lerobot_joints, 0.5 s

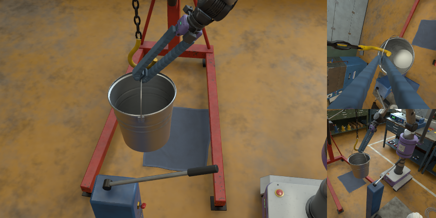R joints 8 29 113 87 8 -13, 892 -60 1076, 62 6 -79, -77 -17 -61, 0. Torso joints 216. Camera 643 1008 2198, 10 -63 -77, -99 -13 -3
{"j1.pos": 7.7, "j2.pos": 28.7, "j3.pos": 113.4, "j4.pos": 87.2, "j5.pos": 8.0, "j6.pos": -13.2, "grip.pos": 0, "t1.pos": 215.9}

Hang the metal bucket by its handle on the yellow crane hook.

{"j1.pos": 7.7, "j2.pos": 29.3, "j3.pos": 113.9, "j4.pos": 96.2, "j5.pos": 8.0, "j6.pos": -22.3, "grip.pos": 0, "t1.pos": 216.0}
